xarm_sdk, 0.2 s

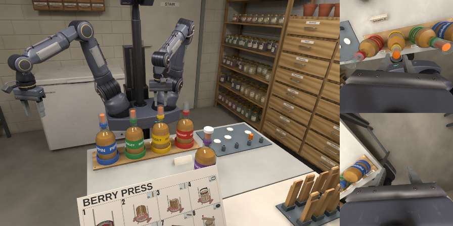R 280 -542 1031, 0 0 -100, -49 -87 0, 60. L 338 27 1029, 0 0 -100, -27 -96 0, 36. Base. Camera 1269 -270 1447, -84 32 -43, 34 94 2
right.set_servo_cartesian([280.0, -541.7, 1031.5, 180.0, 0.2, -29.6])
right.set_gripper_position(466)
left.set_servo_cartesian([338.4, 27.4, 1028.9, 179.8, 0.1, -15.6])
left.set_gripper_position(278)
base.move(0.0, 0.0, 0.0)

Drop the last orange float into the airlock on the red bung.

left.set_servo_cartesian([340.1, 36.2, 1042.8, 179.8, 0.2, -14.9])
